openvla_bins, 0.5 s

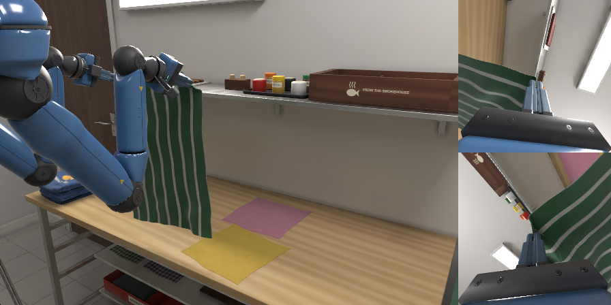R -124 -204 1073, 51 5 86, -52 82 26, 2. L -391 -249 1234, 51 5 86, 15 -99 -3, 2. Base. Camera 724, -2 -95 -30

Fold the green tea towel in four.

128 128 128 128 128 128 2 128 128 128 128 128 128 0 96 207 128
